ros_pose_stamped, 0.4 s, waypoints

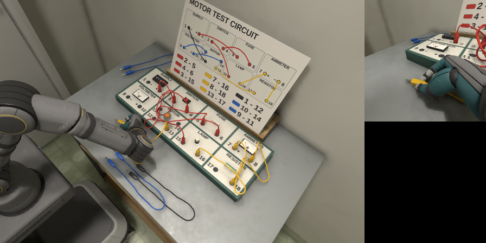R 437 -53 12, -20 70 -68, 96 28 0, 1, tips 14 30 104, 14 49 105, 5 37 60. Base. Camera 219 -493 744, 42 33 -84, 67 -74 4
pose: {position: {x: 0.4369, y: -0.0535, z: 0.0117}, orientation: {x: -0.550, y: -0.734, z: -0.240, w: 0.318}}
gripper: {position: 0.0005}
thumb: {thumb_x: 0.0139, thumb_y: 0.0296, thumb_z: 0.1042}
index: {index_x: 0.0136, index_y: 0.0488, index_z: 0.1050}
middle: {middle_x: 0.0051, middle_y: 0.0366, middle_z: 0.0602}
base: {forward: 0.0000, left: 0.0000, turn_left: 0.000}

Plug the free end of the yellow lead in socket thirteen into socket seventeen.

pose: {position: {x: 0.4452, y: -0.0933, z: 0.1059}, orientation: {x: -0.565, y: -0.762, z: -0.186, w: 0.256}}
gripper: {position: 0.0000}
thumb: {thumb_x: 0.0142, thumb_y: 0.0388, thumb_z: 0.1009}
index: {index_x: 0.0149, index_y: 0.0398, index_z: 0.1020}
middle: {middle_x: 0.0052, middle_y: 0.0367, middle_z: 0.0557}
base: {forward: 0.0000, left: 0.0002, turn_left: 0.000}
